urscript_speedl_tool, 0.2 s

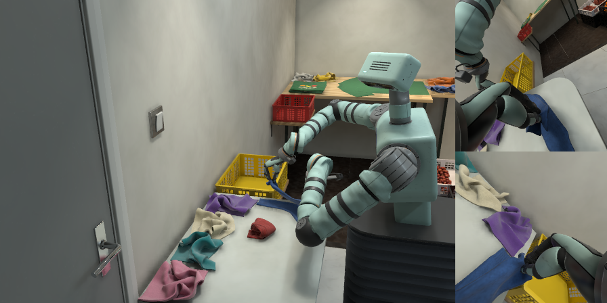R 157 782 1678, -3 100 1, -94 -3 33, 0, tips 12 31 105, 18 42 105, 5 41 106. L 297 782 1510, 0 100 3, 19 2 -98, 0, tips 12 -31 105, 17 -40 105, 6 -40 105. Base. Camera 997, -1 36 93, 100 3 0

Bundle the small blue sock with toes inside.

speedl(in_tool([-0.054, -0.012, 0.050, 0.00, 0.00, 0.00]), a=5) # right
rq_move(255) # right
set_thumb([0.000, 0.000, 0.000]) # right
set_index([0.000, 0.000, 0.000]) # right
set_middle([0.000, 0.000, 0.000]) # right
speedl(in_tool([0.037, -0.039, 0.046, -0.01, -0.01, 0.00]), a=5) # left
rq_move(255) # left
set_thumb([0.000, 0.000, 0.000]) # left
set_index([0.000, 0.000, 0.000]) # left
set_middle([0.000, 0.000, 0.000]) # left
set_base([0.000, 0.000, 0.00])
